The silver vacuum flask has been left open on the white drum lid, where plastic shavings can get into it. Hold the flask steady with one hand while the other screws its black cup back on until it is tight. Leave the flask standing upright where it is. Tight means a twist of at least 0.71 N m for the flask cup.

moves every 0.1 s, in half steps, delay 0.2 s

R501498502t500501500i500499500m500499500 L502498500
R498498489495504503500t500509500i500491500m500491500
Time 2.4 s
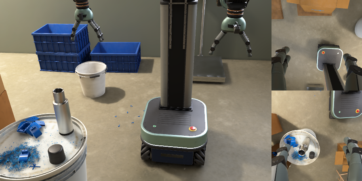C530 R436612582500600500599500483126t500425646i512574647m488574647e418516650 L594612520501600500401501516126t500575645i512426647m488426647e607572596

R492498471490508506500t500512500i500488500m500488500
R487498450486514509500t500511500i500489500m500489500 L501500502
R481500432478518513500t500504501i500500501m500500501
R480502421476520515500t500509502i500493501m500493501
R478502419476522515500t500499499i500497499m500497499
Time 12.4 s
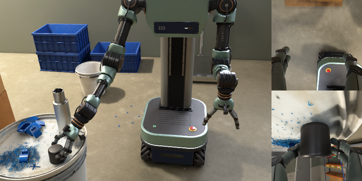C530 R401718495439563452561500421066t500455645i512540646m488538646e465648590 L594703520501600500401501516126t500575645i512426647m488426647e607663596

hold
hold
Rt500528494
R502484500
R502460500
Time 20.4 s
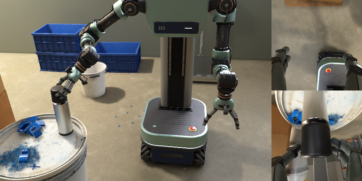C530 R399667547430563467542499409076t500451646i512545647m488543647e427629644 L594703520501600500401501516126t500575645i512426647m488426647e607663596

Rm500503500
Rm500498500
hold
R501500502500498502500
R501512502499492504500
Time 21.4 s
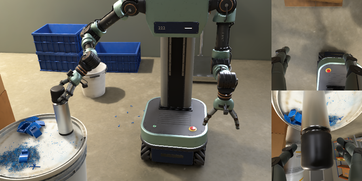C530 R399675547431559458552499414097t500442646i512557647m488557647e430630650 L594703520501600500401501516126t500575645i512426647m488426647e607663596

R503556503491476510500
R503554503491476510500
R503548505494478509500
R501538504496482507500
R501526502497488503500
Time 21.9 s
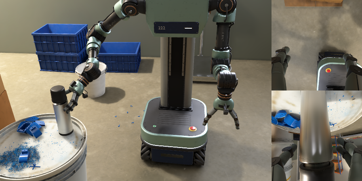C530 R400688547437550441568499427097t500442646i512557647m488557647e436634657 L594703520501600500401501516126t500575645i512426647m488426647e607663596

R501516502498492501500
R502506500
hold
hold
hold
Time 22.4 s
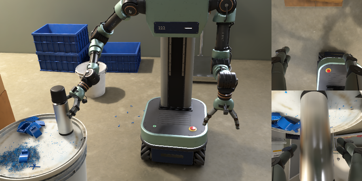C530 R400695547442546433576500435097t500442646i512557647m488557647e439637659 L594703520501600500401501516126t500575645i512426647m488426647e607663596

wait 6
Rt500507500i500493500m500492500
Rt500512500i500489500m500488500
Ri500489500m500488500
Rt500507500i500489500m500488500
Rt500504500i500489500m500488500
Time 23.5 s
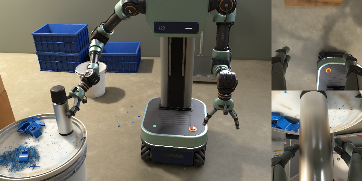C530 R400695547442547433576500434079t500452646i512548647m488547647e439636659 L594703520501600500401501516126t500575645i512426647m488426647e607663596

Rt500492500i500489500m500490500
Rt500499500i500499500m500499500
R500498502t500511499i500494499m500493499
Rt500524498i500486498m500486498
Rt500524497i500483497m500483497
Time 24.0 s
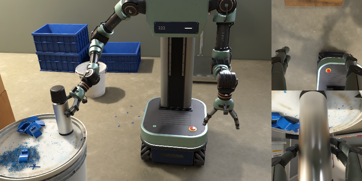C530 R400695547442546433576500434072t500450646i512540647m488538647e439636659 L594703520501600500401501516126t500575645i512426647m488426647e607663596

Rt500528495i500476495m500476495
hold
Rm500476495
hold
hold
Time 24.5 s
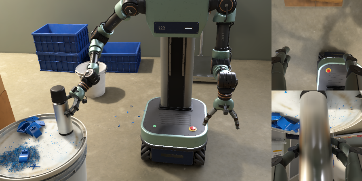C530 R400695547442547433576500434066t500455646i512538646m488537646e439636659 L594703520501600500401501516126t500575645i512426647m488426647e607663596

hold
hold
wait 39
R502482500 L491496486500494502500t500492500i500509500m500509500
R502462500 L480492471501488504500t500488500i500512500m500512500
R503436497500498502500 L469490456501482506500t500489500i500511500m500511500
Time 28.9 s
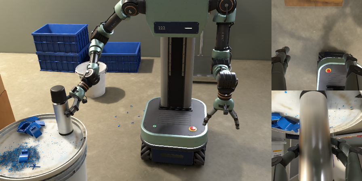C530 R400695547442547433575500434066t500455646i512538646m488537646e439636659 L593703519500600500401500515126t500573646i512428647m488428647e607663595

R514422495500496502500 L463488446502476509500t500491500i500509500m500509500
R543434482500484502500 L459486441502474509500t500494500i500504500m500504500
R572458466500474502500 L458482443503476507500i500504500m500504500
R587478455500468502500 L457478447503478507500t500499501i500505500m500505500
R592490452500466500500 L457476449503478507500t500502500i500502500m500502500
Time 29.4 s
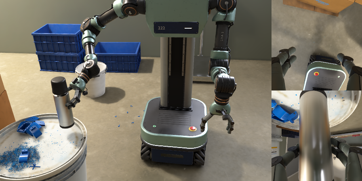C530 R408681543449547428582501443066t500455646i512538647m488537646e428623658 L583700505494600502400494494100t500559646i512441647m488441647e600658580

R594496450500464500500 L454472450504476507500t500498500i500503500m500503500
R589496453500466502500 L456470453504476507500t500487501i500510501m500510501
R587496455500466502500 L453466454504478507500t500498500i500501500m500501500
R580496459500468502500 L453464456504480507500t500502499i500497500m500497500
R575498462502470500500 L452458458505478505500i500494499m500494499
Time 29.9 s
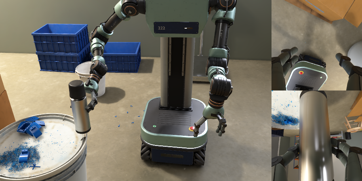C530 R430681530471547417595502468066t500455646i512538647m488537646e439637658 L571694492488599504404490475088t500553647i512448647m488448647e595651568

R570498465502472500500 L453458462505478505500
R572498464501470502500 L453456466505480505500
R572500464501470502500 L454454469505480503500
R578502459503468503500 L456450469506480501500
R580504457503466503500 L457450473506480501500
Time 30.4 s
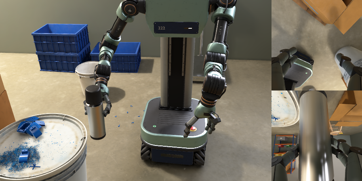C530 R450682520494548412600503495066t500455646i512538647m488537646e452650651 L558683482483598506411487456097t500558646i512443647m488443647e588639555

R587504455503464503500 L458448478506480501500
R590506451505462503500 L457444482506480501500
R587506453507462504500 L459446484504482501500
R590506451507460504500 L458442486504480501500
R587508455507462504500 L463444491506480499500
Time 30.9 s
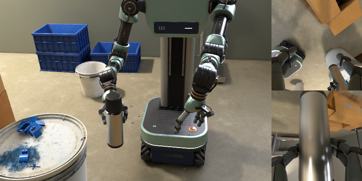C530 R473685507521552417596504527066t500455646i512538647m488537646e469660637 L545669475481598509421490440097t500558646i512443646m488443646e583625546

R587508453507462504500 L464444496506482499500
R587510453507462504500 L469448499505484497500
R585508454505464503500 L477458501505486497500
R585510454507464504500 L483466502502490499500
R583510454507464504500 L489478504502494500500
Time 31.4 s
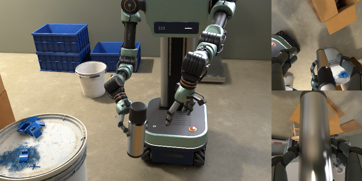C530 R500689492548559435579504561066t500455646i512538647m488537646e486661609 L535655472481598511433495426097t500558646i512443646m488443646e577607540

R574508458505468503500 L497488503
R566504462505472503500
R556502470505476503500
R545500476503480503500
R533500483501486502500
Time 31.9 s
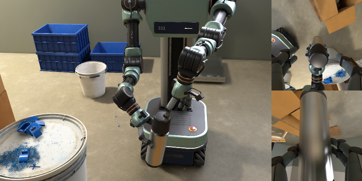C530 R520693481563563455558501582066t500455646i512538647m488537646e493652587 L533652472481598511435496424097t500558646i512443646m488443646e576604539

R521498489502490500500
R511496496
hold
hold
hold
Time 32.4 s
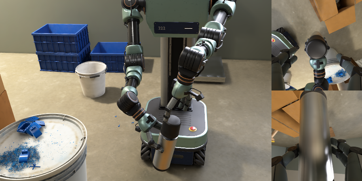C530 R526694478566565461551500586066t500455646i512538647m488537646e494647580 L533652472481598511435496424097t500558646i512443646m488443646e576604539

hold
hold
L503494507
L502494509
hold
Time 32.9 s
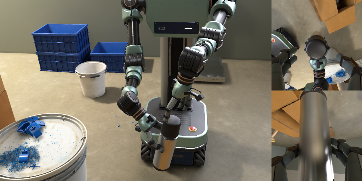C530 R525694478566565461551500586066t500455646i512538647m488537646e494647580 L533652472481598511435496424097t500558646i512443646m488443646e576605539

hold
L499508504499500498500t500496500i500502500m500502500
L497524505t500494500i500505500m500505500
L494538507499500498500t500497500i500501500m500501500
L494548509499500496500t500493501i500505501m500505501
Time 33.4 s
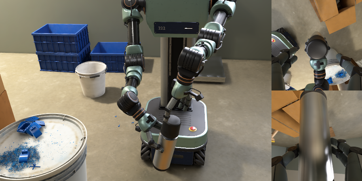C530 R525694478566565461551500586066t500455646i512538647m488537646e494647580 L533654473482598511435496424093t500555646i512445646m488445646e576606540

L494544509t500499500i500503500m500503500
L494536509498500500500t500497500i500505500m500505500
L496526507t500489500i500511500m500511500
L499518506t500499500i500502500m500502500
Lt500503500i500497500m500497500
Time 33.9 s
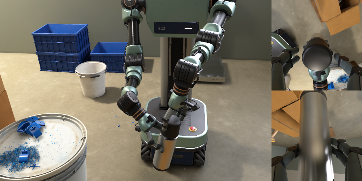C530 R525694478566565461551500586066t500455646i512538647m488537646e494647580 L531665474484598510435497424084t500551646i512450647m488450647e575607541

L501498504
hold
Li500499500m500499500
Lt500495500i500504500m500504500
Lt500487500i500512500m500512500
